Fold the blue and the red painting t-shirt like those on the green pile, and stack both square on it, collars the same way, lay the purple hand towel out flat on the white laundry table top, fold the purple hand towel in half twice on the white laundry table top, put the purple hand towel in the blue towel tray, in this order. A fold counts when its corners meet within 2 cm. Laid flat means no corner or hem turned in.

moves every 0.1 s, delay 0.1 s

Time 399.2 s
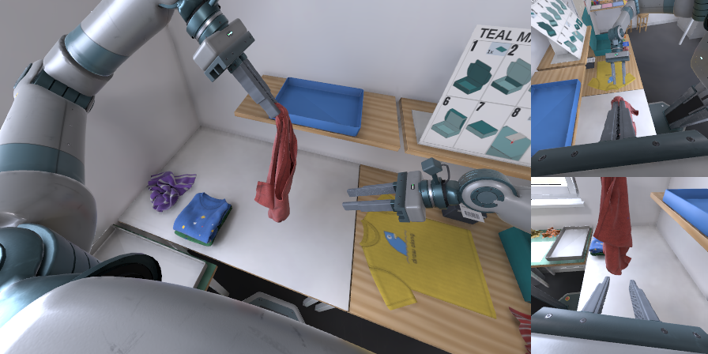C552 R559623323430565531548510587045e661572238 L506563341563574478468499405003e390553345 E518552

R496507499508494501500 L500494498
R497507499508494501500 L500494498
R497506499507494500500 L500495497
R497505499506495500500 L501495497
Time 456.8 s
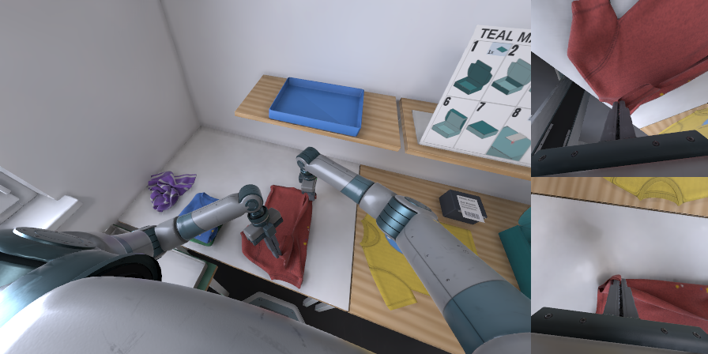C552 R554694368524597499469506405003e586611301 L512686302534586462574500567003e411644295 E518552

R501491500503500498500 L509478495
R500490500504500497500 L510476494499499499500
R501488500504501497500 L513474493499498500500
R501486500504501497500 L516472492
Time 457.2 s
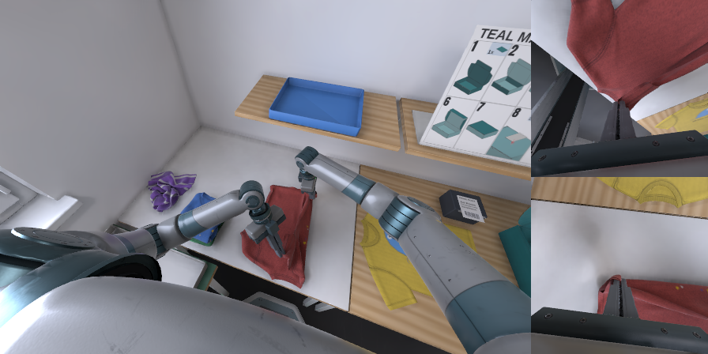C552 R554692369526596502469510405003e587610301 L515679301536585462573499568003e413644296 E518552

R501484500504501497500 L518472491500498500500
R501484501504500497500 L521474490500498500500
R501486501504500496500 L523480489500497500500
R502489501504500496500 L525486488499497500500
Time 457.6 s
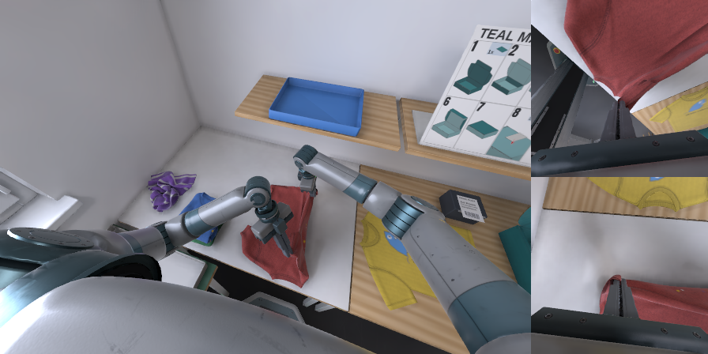C552 R554687369529595506469516406003e589609301 L521670298537585463571500570003e420644299 E518552

R505493500503501496500 L528492487499497499500
R510496498501501497500 L531496486499497498500
R515498497500501497500 L533498486499496498500
R519499496e510496499 L534499486498496498500
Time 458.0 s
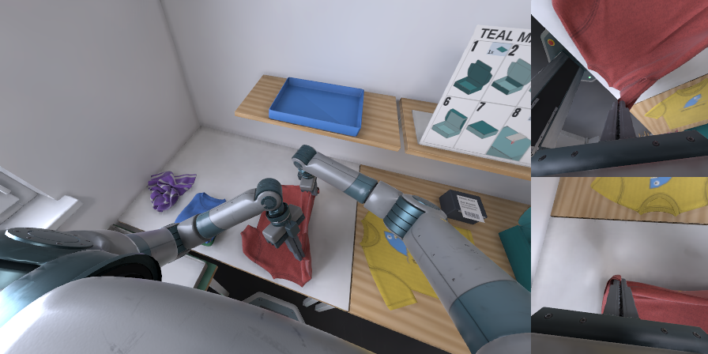C552 R556685369533594508469519407003e590609301 L530667294540584463568500573003e429646298 E518552

R519500495 L533499487498496499500
R518501495499500499500 L531501487499497499500
R516503494498500500500 L528505489500497499500
R515505495498500500500 L526511489
